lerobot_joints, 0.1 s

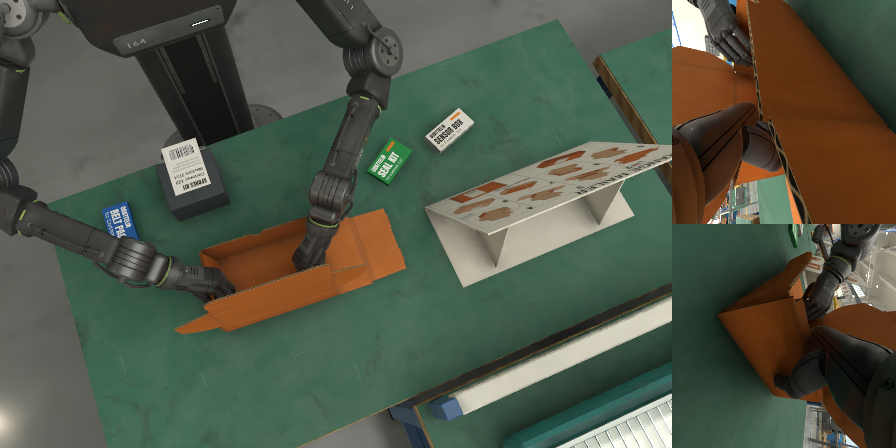R joints 41 43 -66 95 62 -31 -53, 539 -112 835, 54 0 -84, 8 99 6, 13, tips 11 31 102, 17 56 105, 4 56 105, -10 55 102, -23 53 92. L joints 32 32 -53 90 41 -40 -42, 561 97 815, 52 13 -84, -25 97 0, 0, tips 13 -31 104, 17 -40 103, 4 -41 103, -10 -42 100, -23 -47 91. Torso joints 763. Base. Camera 801 36 1927, -28 12 -95, 38 93 0
{"right_j1.pos": 41.0, "right_j2.pos": 43.4, "right_j3.pos": -66.4, "right_j4.pos": 94.8, "right_j5.pos": 62.0, "right_j6.pos": -30.6, "right_j7.pos": -52.7, "right_grip.pos": 16, "right_thumb_x.pos": 10.8, "right_thumb_y.pos": 30.8, "right_thumb_z.pos": 102.1, "right_index_x.pos": 17.4, "right_index_y.pos": 56.4, "right_index_z.pos": 105.2, "right_middle_x.pos": 4.2, "right_middle_y.pos": 56.0, "right_middle_z.pos": 105.1, "right_ring_x.pos": -10.2, "right_ring_y.pos": 55.0, "right_ring_z.pos": 102.4, "right_little_x.pos": -23.0, "right_little_y.pos": 52.6, "right_little_z.pos": 91.8, "left_j1.pos": 32.1, "left_j2.pos": 31.7, "left_j3.pos": -53.0, "left_j4.pos": 89.9, "left_j5.pos": 40.6, "left_j6.pos": -40.1, "left_j7.pos": -42.2, "left_grip.pos": 0, "left_thumb_x.pos": 13.4, "left_thumb_y.pos": -30.9, "left_thumb_z.pos": 103.6, "left_index_x.pos": 16.5, "left_index_y.pos": -40.1, "left_index_z.pos": 103.4, "left_middle_x.pos": 4.2, "left_middle_y.pos": -41.0, "left_middle_z.pos": 103.0, "left_ring_x.pos": -10.0, "left_ring_y.pos": -41.8, "left_ring_z.pos": 100.4, "left_little_x.pos": -22.5, "left_little_y.pos": -47.1, "left_little_z.pos": 91.3, "t1.pos": 763.5, "forward.pos": 0.0, "left.pos": 0.0, "turn_left.pos": 0.0}

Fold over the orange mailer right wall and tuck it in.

{"right_j1.pos": 42.7, "right_j2.pos": 40.7, "right_j3.pos": -67.0, "right_j4.pos": 94.9, "right_j5.pos": 53.7, "right_j6.pos": -38.2, "right_j7.pos": -47.1, "right_grip.pos": 1, "right_thumb_x.pos": 11.9, "right_thumb_y.pos": 33.3, "right_thumb_z.pos": 101.1, "right_index_x.pos": 17.3, "right_index_y.pos": 54.5, "right_index_z.pos": 104.7, "right_middle_x.pos": 4.3, "right_middle_y.pos": 55.1, "right_middle_z.pos": 104.6, "right_ring_x.pos": -10.2, "right_ring_y.pos": 54.5, "right_ring_z.pos": 102.4, "right_little_x.pos": -23.0, "right_little_y.pos": 53.2, "right_little_z.pos": 92.3, "left_j1.pos": 32.1, "left_j2.pos": 31.0, "left_j3.pos": -53.9, "left_j4.pos": 87.0, "left_j5.pos": 41.7, "left_j6.pos": -38.7, "left_j7.pos": -43.7, "left_grip.pos": 0, "left_thumb_x.pos": 16.9, "left_thumb_y.pos": -58.5, "left_thumb_z.pos": 89.4, "left_index_x.pos": 16.6, "left_index_y.pos": -28.9, "left_index_z.pos": 97.0, "left_middle_x.pos": 4.2, "left_middle_y.pos": -37.2, "left_middle_z.pos": 100.8, "left_ring_x.pos": -10.0, "left_ring_y.pos": -41.6, "left_ring_z.pos": 100.3, "left_little_x.pos": -22.6, "left_little_y.pos": -47.1, "left_little_z.pos": 91.2, "t1.pos": 762.2, "forward.pos": 0.0, "left.pos": -0.1, "turn_left.pos": 0.0}
